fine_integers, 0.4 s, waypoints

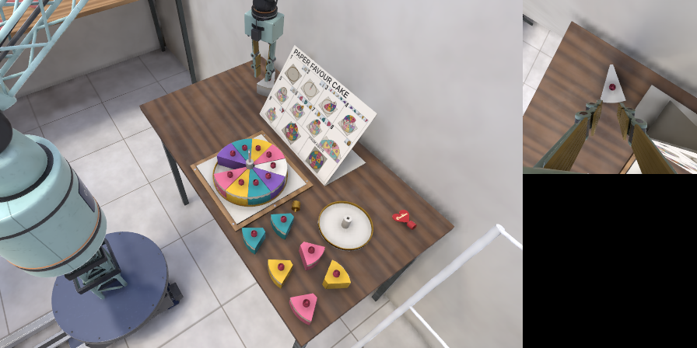R 907 145 117, -2 -1 -100, 39 -92 0, 38. Base. Camera 265 -797 971, 33 49 -80, 83 -56 0
90726,14510,11739,30779,6223,-403,3787,0,0,0

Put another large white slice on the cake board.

94953,16279,11346,30096,8941,3,3787,-59,-1,-1
